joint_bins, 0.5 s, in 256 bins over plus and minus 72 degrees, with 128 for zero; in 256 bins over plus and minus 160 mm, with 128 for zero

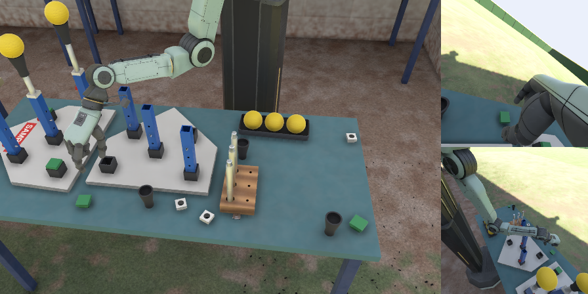R joints 24 13 89 21 -63 -26, 660 -161 162, 12 6 -99, 99 -1 12, 39, tips 19 16 149, 20 97 150, 8 52 89, -14 49 80. Torso joints 711. Base. Camera 1123 605 991, -60 -38 -71, -50 86 -3

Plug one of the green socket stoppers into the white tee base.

121 142 94 126 145 77 87 128 128 128 128 128 128 128 128 128 128 128 128 128 128 128 128
